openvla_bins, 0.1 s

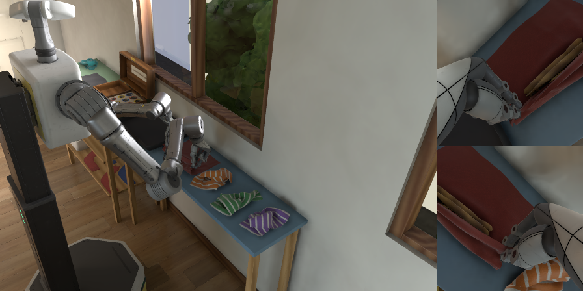R -110 89 1817, -30 91 28, 63 -3 78, 0, tips 17 44 135, 26 55 136, 7 52 136, -11 47 60. L -248 -9 1956, -36 87 34, -77 -7 -63, 0, tips 17 -41 136, 26 -52 135, 6 -51 136, -12 -47 60. Base. Camera 1137, 3 -83 -56

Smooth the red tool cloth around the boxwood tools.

129 128 129 127 127 129 0 128 128 128 128 128 128 128 128 128 128 128 128 129 128 129 127 127 129 0 128 128 128 128 128 128 128 128 128 128 128 128 128 128 128
